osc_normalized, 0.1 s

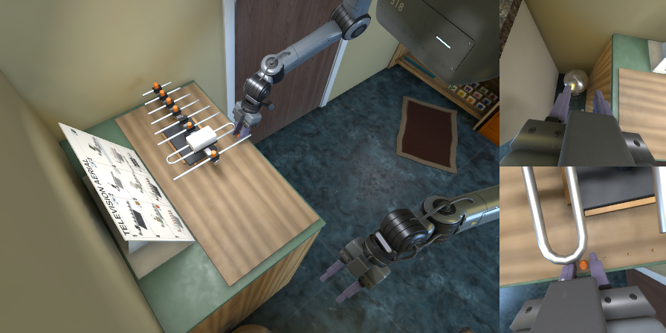R 341 -298 32, 36 8 -93, 22 -98 0, 28. L 371 317 207, 63 11 -77, 17 -99 0, 44. Base. Camera 642 371 967, -25 -48 -84, -91 42 4

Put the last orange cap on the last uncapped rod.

[0.002, 0.000, -0.003, 0.000, 0.000, 0.000, 1.00, 0.000, 0.000, 0.000, 0.000, 0.000, 0.000, 0.07, 0.000, 0.000, 0.000]
